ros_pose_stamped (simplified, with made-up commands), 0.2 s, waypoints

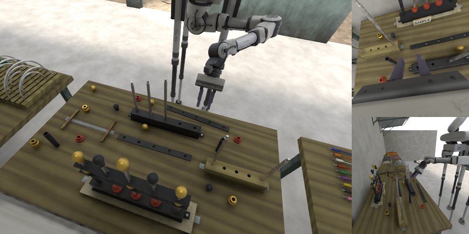R 741 155 1032, 70 -1 -71, 0 -100 1, 33. Base. Camera 1247 164 1556, -61 -15 -78, -30 95 5
pose: {position: {x: 0.7411, y: 0.1552, z: 1.0318}, orientation: {x: 0.925, y: 0.001, z: 0.379, w: 0.003}}
gripper: {position: 0.0328}
base: {forward: 0.0000, left: 0.0000, turn_left: 0.000}

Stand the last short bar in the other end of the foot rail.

pose: {position: {x: 0.7737, y: 0.2501, z: 1.0317}, orientation: {x: 0.923, y: 0.004, z: 0.386, w: 0.002}}
base: {forward: 0.0000, left: 0.0002, turn_left: 0.000}
